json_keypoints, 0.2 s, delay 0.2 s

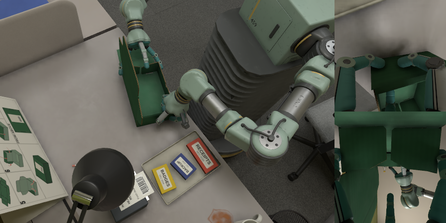R 519 -82 833, 12 91 -40, -84 31 45, 142, tips 0 -97 137, 80 47 140, -60 35 147. L 503 114 775, 27 -4 -96, 89 40 23, 30, tips 0 25 131, 19 -9 130, -21 -12 131. Base. Camera 762 448 1660, -28 -36 -89, -91 39 13
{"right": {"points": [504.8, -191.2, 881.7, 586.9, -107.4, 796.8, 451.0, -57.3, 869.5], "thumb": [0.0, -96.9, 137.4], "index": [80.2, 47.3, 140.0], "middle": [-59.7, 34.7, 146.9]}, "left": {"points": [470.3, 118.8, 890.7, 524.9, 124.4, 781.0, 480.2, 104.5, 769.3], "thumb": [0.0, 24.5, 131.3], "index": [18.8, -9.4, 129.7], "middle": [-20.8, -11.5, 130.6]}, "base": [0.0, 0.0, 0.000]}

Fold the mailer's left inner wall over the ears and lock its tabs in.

{"right": {"points": [504.9, -191.1, 881.7, 585.9, -107.0, 797.2, 452.2, -57.5, 869.4], "thumb": [0.0, -89.8, 141.5], "index": [70.5, 40.7, 146.1], "middle": [-55.4, 32.2, 148.0]}, "left": {"points": [470.4, 122.1, 895.5, 515.6, 123.6, 783.4, 489.6, 112.1, 776.6], "thumb": [0.0, 16.5, 128.3], "index": [9.0, -6.0, 126.5], "middle": [-9.3, -5.6, 125.4]}, "base": [0.0, 0.1, 0.000]}
